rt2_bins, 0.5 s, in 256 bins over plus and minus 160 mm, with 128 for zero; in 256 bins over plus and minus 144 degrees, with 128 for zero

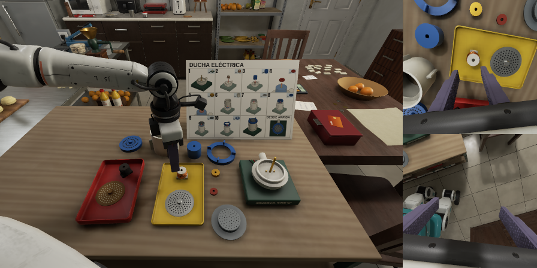R 301 -322 403, 0 0 -100, 0 -100 0, 128. L 438 282 80, 0 1 -100, -71 -70 0, 46. Base. Head 27 41. Camera 146 38 509, 67 34 -66, 45 -89 0

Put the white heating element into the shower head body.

0 128 128 128 128 128 128 0 133 115 120 128 128 123 163 128 128 128 128 128
